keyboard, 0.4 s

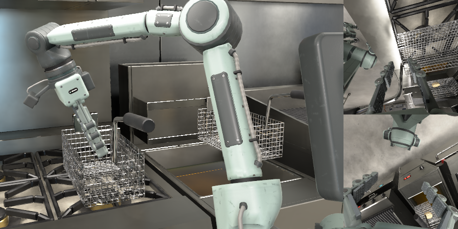R 406 115 725, 0 100 0, -93 0 36, 116. L -163 237 812, 34 93 15, -40 0 91, 40. Camera 390, 0 21 98, 100 0 0

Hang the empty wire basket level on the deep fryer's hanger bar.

L> d2 f8
